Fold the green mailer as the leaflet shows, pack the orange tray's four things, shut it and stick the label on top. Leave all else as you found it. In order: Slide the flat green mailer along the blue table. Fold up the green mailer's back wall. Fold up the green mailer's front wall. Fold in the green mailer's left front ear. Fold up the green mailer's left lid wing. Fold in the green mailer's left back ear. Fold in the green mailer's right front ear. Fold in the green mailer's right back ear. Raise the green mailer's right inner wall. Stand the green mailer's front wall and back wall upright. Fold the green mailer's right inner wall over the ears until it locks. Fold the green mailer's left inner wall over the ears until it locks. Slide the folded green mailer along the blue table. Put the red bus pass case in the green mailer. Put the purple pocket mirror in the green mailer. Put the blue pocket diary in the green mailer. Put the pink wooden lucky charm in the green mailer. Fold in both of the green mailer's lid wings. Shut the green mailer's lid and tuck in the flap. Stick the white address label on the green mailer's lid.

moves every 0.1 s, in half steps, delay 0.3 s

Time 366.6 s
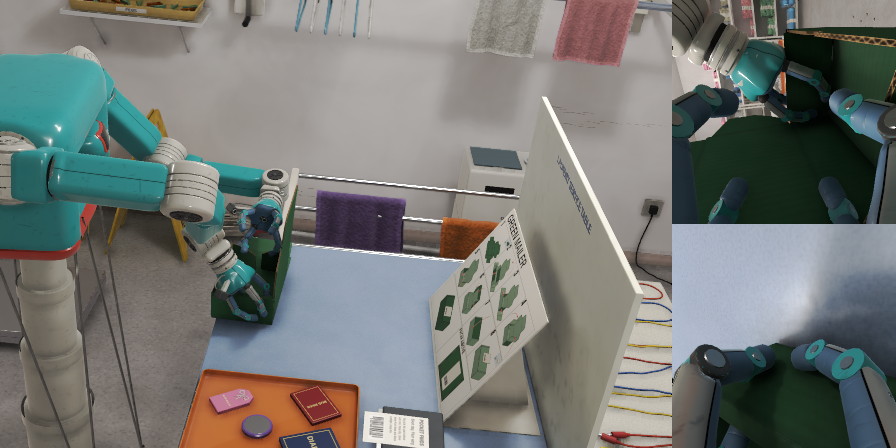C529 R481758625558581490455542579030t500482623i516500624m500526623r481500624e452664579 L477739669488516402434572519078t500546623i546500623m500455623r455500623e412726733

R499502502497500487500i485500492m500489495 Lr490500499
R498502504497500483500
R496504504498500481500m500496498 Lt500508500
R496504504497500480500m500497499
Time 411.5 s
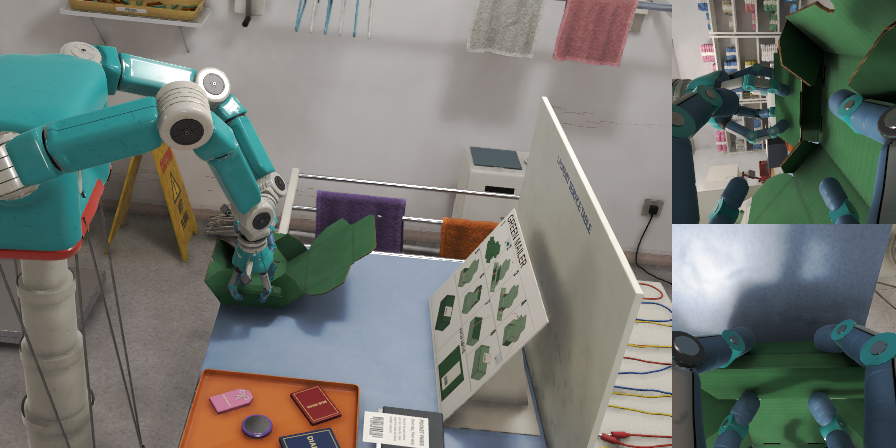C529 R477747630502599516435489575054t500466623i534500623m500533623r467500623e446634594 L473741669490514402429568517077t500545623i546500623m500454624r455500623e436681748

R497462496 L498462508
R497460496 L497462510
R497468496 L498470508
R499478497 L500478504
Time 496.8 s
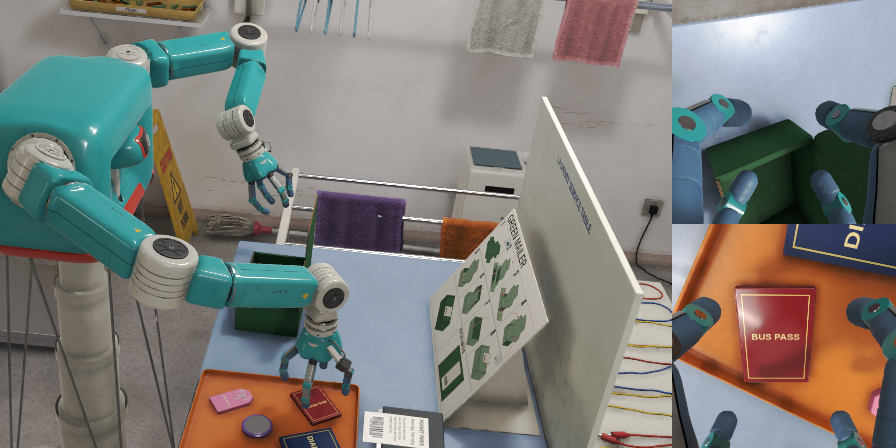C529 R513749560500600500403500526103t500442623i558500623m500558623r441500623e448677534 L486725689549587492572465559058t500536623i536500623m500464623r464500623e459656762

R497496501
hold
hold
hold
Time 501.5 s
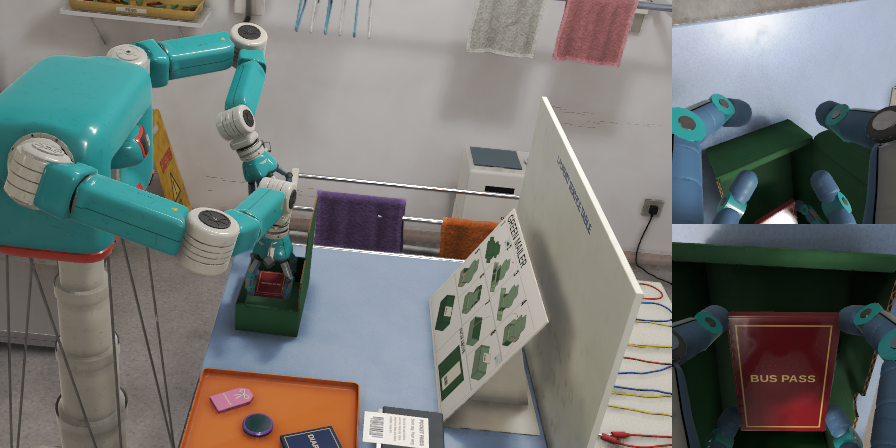C529 R487748638499600500434500575089t500448623i551500623m500551623r448500623e461683571 L486725689549587492572465559058t500536623i536500623m500464623r464500623e459656762

R497542501t500506500i489500500m498488500r513500500
R498522499t500502500i496500500m499496500r504500500
R498508499t500499500i501500500m500501500r499500500
Rt500498500i502500500m500502500r498500500
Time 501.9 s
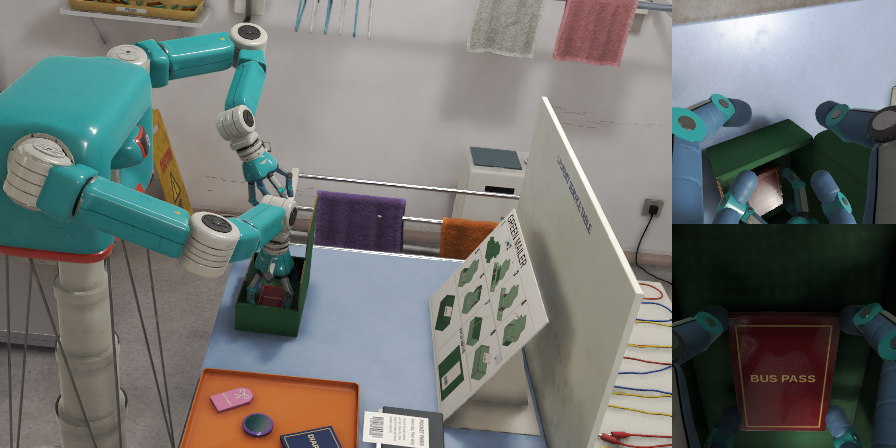C529 R487760641500600500435500576089t500448623i552500623m500551623r448500623e460690576 L486725689549587492572465559058t500536623i536500623m500464623r464500623e459656762

Rt500497500i503500500m500503500r497500500
Rt500496500i504500500m500504500r496500500
Rt500489500i511500500m500512500r489500500
Rt500491500i509500500m500514500
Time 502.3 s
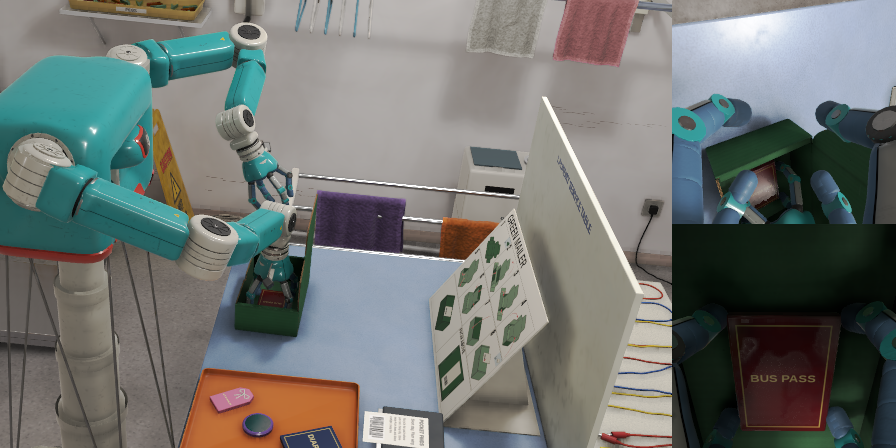C529 R487762641500600500435500576093t500446623i554500623m500553623r445500623e459690576 L486725689549587492572465559058t500536623i536500623m500464623r464500623e459656763

Rm500513499r494500500
R498490499m500505500r499500500
R498478499m500499500
R500454500m500497500
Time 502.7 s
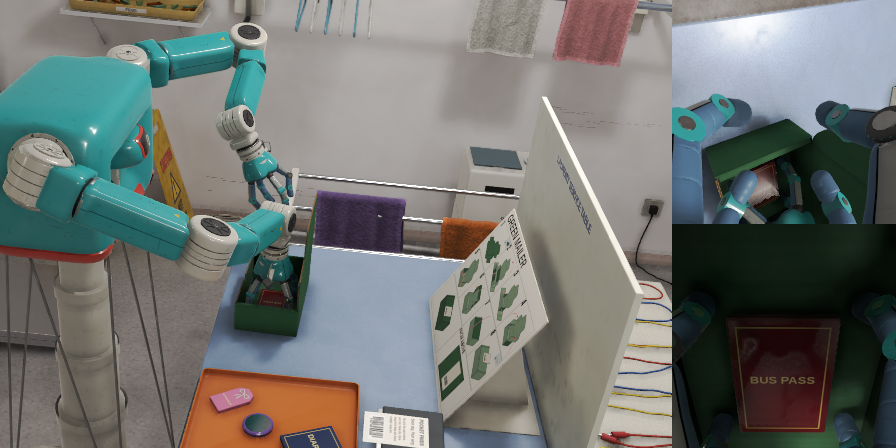C529 R487762641500600500435500576116t500436624i563500623m500566623r436500623e459690576 L486725689549587492572465559058t500536623i536500623m500464623r464500623e459656763

R498432495t500507500i497500500m500496500r503500500
R495422475500502500500t500512500i489500500m500489500r511500500
R490428448500504500500i489500500m500488500r511500500
R486446412500508500500t500507500i489500500m500488500r511500500
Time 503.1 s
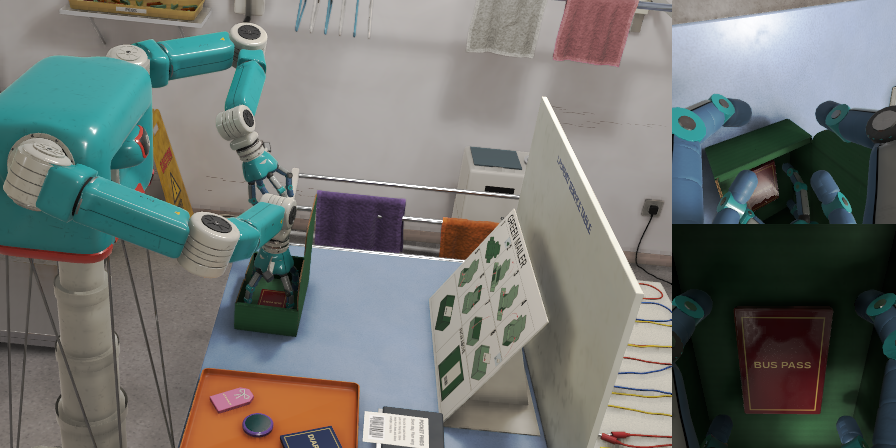C529 R487753640500600500435500576114t500437624i563500623m500564623r436500623e461686574 L486725689549587492572465559058t500536623i536500623m500464623r464500623e459656763

R483468384500510500500t500504500i489500500m500488500r511500500
R485486367499510502500t500503500i496500500m500495500r504500500e462480380
R486496363499510502500t500505500i496500500m500495500r504500500e451480383
R491502363499510502500t500507500i496500500m500496500r504500500e444482393
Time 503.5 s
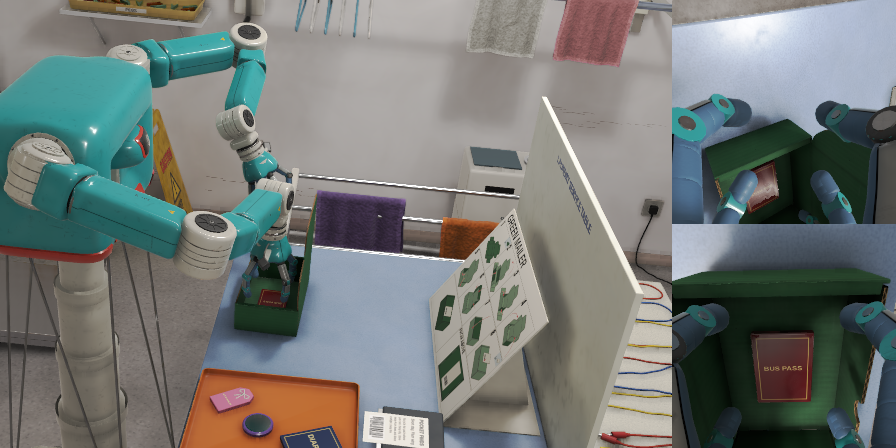C529 R485742623500600500439500579090t500448624i551500623m500551623r449500623e459680556 L486725689549587492572465559058t500536623i536500623m500464623r464500623e459656763

R495508363500510500500t500499500i494500500m500494500r506500500
R501512361500510500500t500499500i497500500m500497500r503500500
R505516361500510500500
R508518365500510500500t500505499i494500499m500493499r506500499
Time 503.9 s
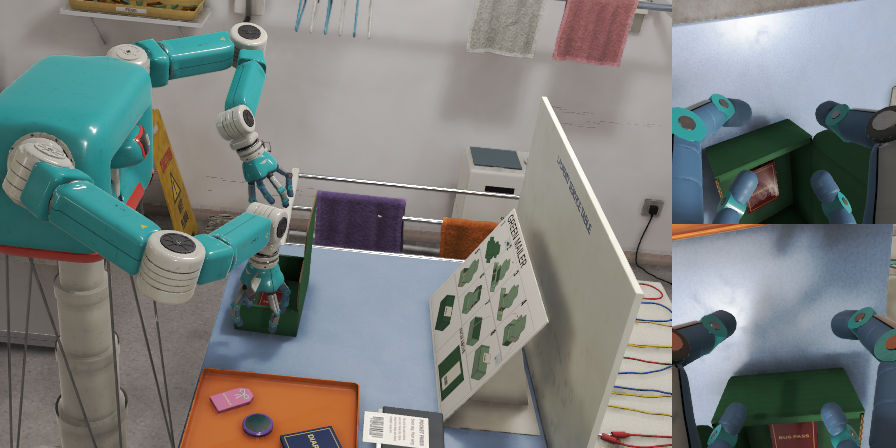C529 R484743594500600500445500584078t500454624i545500623m500545623r454500623e447676532 L486725689549587492572465559058t500536623i536500623m500464623r464500623e459656763

R509520363498510499500t500503500i501500500m500501500r500500499
R508518369497510501500t500503500i497500500m500497500r504500500
R508516383499510502500t500501500i503500500m500503500r497500500
R505512411500508500500
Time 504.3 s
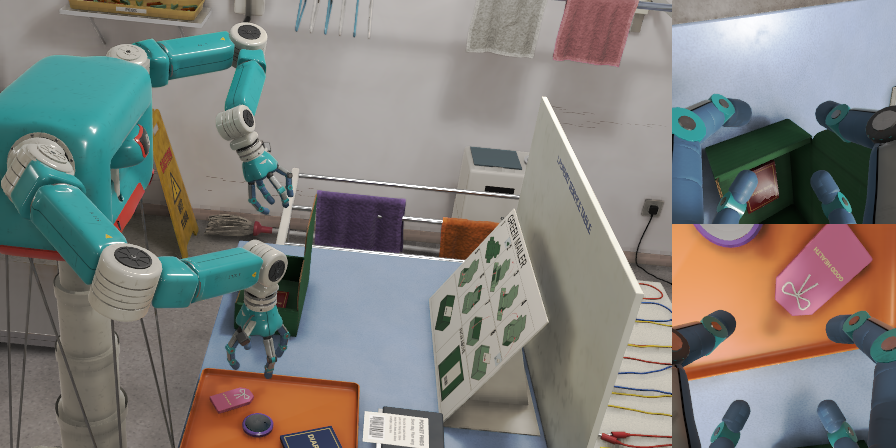C529 R486747564500600500452500588073t500454623i541500623m500541623r458500623e433674518 L486725689549587492572465559058t500536623i536500623m500464623r464500623e459656763

R502506438
R501500471
Rm500501500
hold
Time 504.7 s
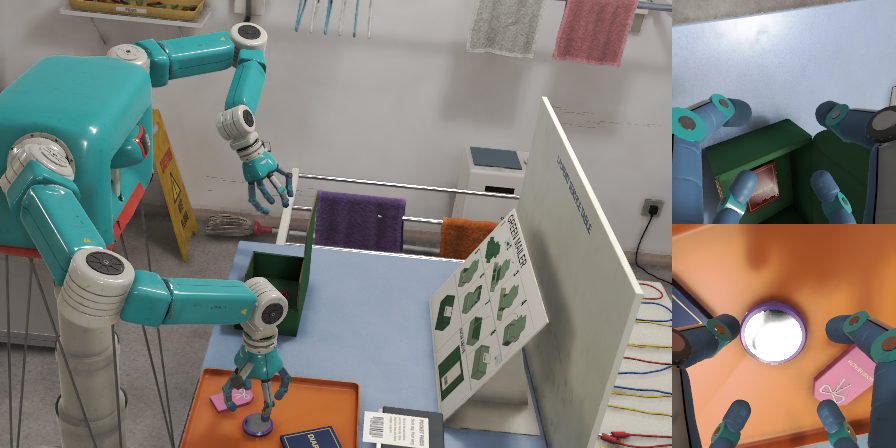C529 R487750544500600500457499590075t500455623i544500623m500543623r456500623e426673513 L486725689549587492572465559058t500536623i536500623m500464623r464500623e459656762

hold
R501510503
R502522505e510508507
R501532507500502500500
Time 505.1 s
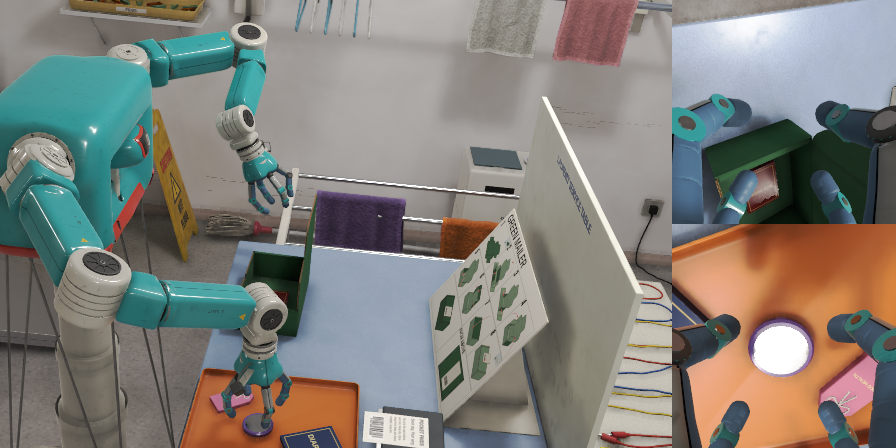C529 R487750543500600500457500590075t500455623i544500623m500544623r456500623e426673513 L486725689549587492572465559058t500536623i536500623m500464623r464500623e459656762

R503534508
R500532504
R499524502
R498516499
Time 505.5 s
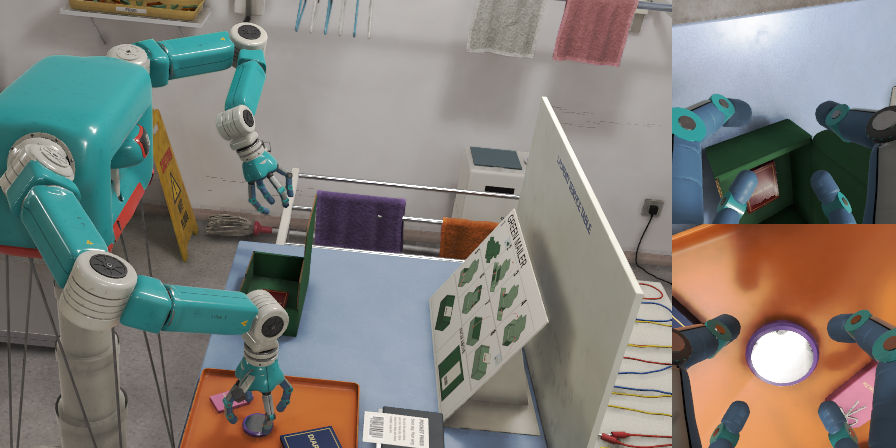C529 R488757544499600500458500591075t500455623i544500623m500544623r456500623e428676515 L486725689549587492572465559058t500536623i536500623m500464623r464500623e459656762

R498510499
hold
R499500502
hold
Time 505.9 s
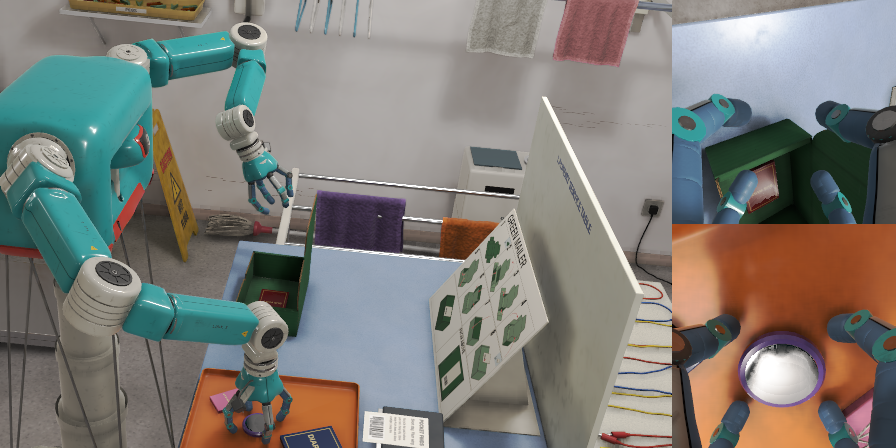C529 R488761544500600500458500591075t500455623i544500623m500544623r456500623e429678515 L486725689549587492572465559058t500536623i536500623m500464623r464500623e459656762

hold
R497498501t500506500i494500500m500494500r506500500
Rt500512500i488500500m500488500r512500500
Rt500512500i488500500m500488500
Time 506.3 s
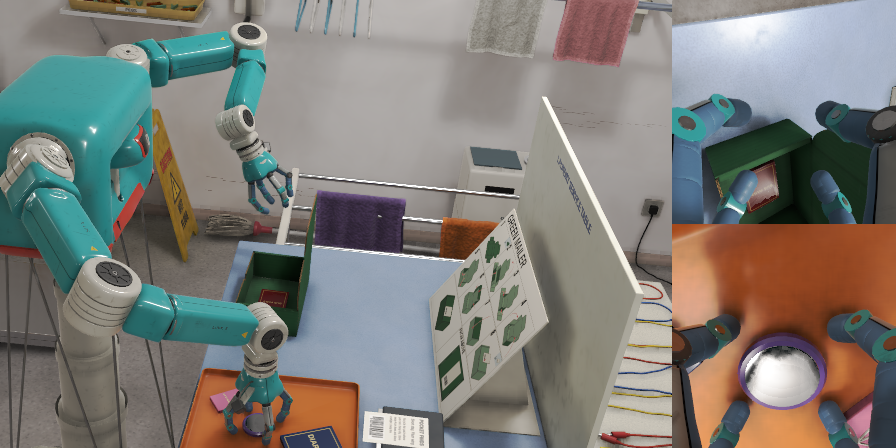C529 R488762545500600500458500591075t500455623i544500623m500544623r456500623e429678516 L485725689549587492572465559058t500536623i536500623m500464623r464500623e459656762

R498500499t500512500i488500500m500488500r512500500
Rt500506500i494500500m500494500r506500500
Rt500503499i496500499m500496499r504500499
hold
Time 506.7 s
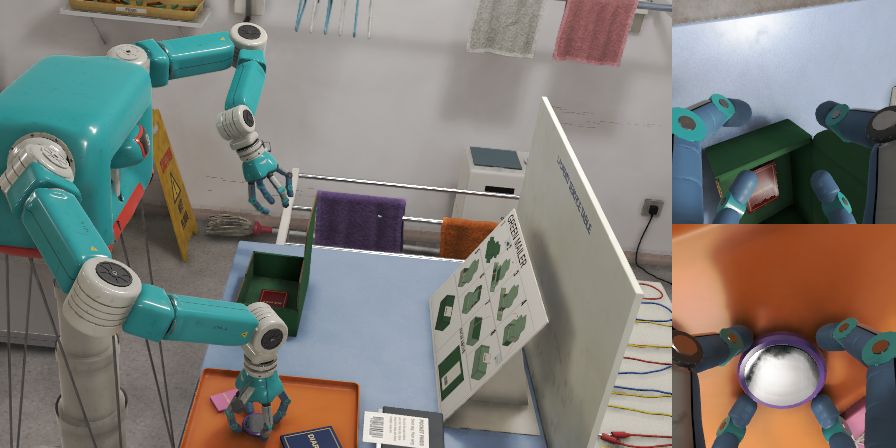C529 R488761545500600500458500591054t500467623i534500623m500534623r466500623e429678515 L485725689549587492572465559058t500536623i536500623m500464623r464500623e459656762

hold
hold
hold
hold
